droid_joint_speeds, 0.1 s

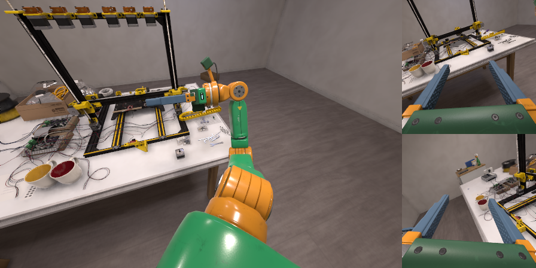R joints 5 48 64 110 -72 88 0, 353 -319 377, 84 54 -8, 46 -77 -44, 80. L joints -32 13 32 142 -76 76 -70, 271 86 206, 48 -87 -13, -87 -46 -16, 80. Torso joints 735. Camera 88 -75 569, 33 -65 -69, -89 -45 0

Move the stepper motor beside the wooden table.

[-0.02, -0.04, 0.01, 0.00, -0.01, 0.01, -0.05, 0.00, -0.04, -0.02, -0.03, -0.05, -0.01, 0.00, -0.10, 0.00, -0.096]
